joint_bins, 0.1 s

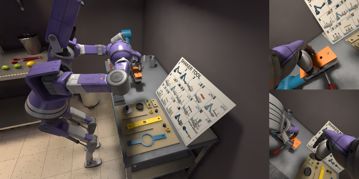R joints 119 27 -74 110 64 -94 69, 506 -4 307, 0 0 -100, 98 17 0, 11, tips 15 29 124, 15 65 125, 6 43 74, -10 40 66. L joints 85 40 -57 109 40 -87 55, 559 135 163, 0 0 -100, -100 0 0, 50, tips 15 -12 124, 24 -77 125, 6 -77 125, -10 -42 56. Torso joints 433. Base. Camera 303 -792 796, 19 73 -65, 97 -25 -1

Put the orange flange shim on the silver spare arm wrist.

128 128 128 128 128 128 128 29 128 128 128 128 128 128 128 128 128 128 128 128 127 128 128 128 127 129 128 95 128 128 128 128 128 128 128 128 128 128 128 128 128 128 128 128
